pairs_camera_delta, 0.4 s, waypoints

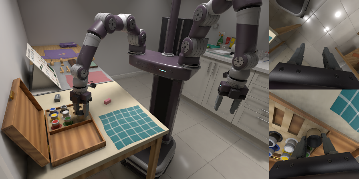R -277 124 761, -9 93 36, 95 19 -25, 45. L 406 87 661, -6 88 47, 94 21 -27, 54. Base. Camera 532, 6 -88 -47

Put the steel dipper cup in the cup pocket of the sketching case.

R: position x=+0 y=+8 z=+4 rotation rx=+0.0 ry=+0.0 rz=+0.0 grip=+15 | L: position x=+0 y=+0 z=+0
